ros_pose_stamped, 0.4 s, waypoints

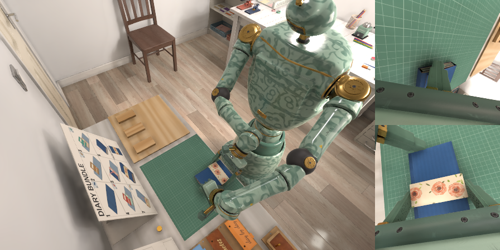R 533 108 26, 63 -4 -78, -5 -100 0, 100. L 642 123 26, -2 -65 -76, -3 -76 65, 0. Base. Camera 879 345 870, -36 -50 -79, -81 58 0
right_pose: {position: {x: 0.5332, y: 0.1083, z: 0.0255}, orientation: {x: 0.943, y: -0.025, z: 0.333, w: 0.010}}
right_gripper: {position: 0.1004}
left_pose: {position: {x: 0.6419, y: 0.1231, z: 0.0256}, orientation: {x: 0.938, y: -0.017, z: -0.004, w: 0.345}}
left_gripper: {position: 0.0000}
base: {forward: 0.0000, left: 0.0000, turn_left: 0.000}

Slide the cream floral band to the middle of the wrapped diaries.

right_pose: {position: {x: 0.5593, y: 0.1070, z: 0.0268}, orientation: {x: 0.941, y: -0.025, z: 0.337, w: 0.009}}
right_gripper: {position: 0.0904}
left_pose: {position: {x: 0.6413, y: 0.1233, z: 0.0253}, orientation: {x: 0.939, y: -0.018, z: -0.004, w: 0.345}}
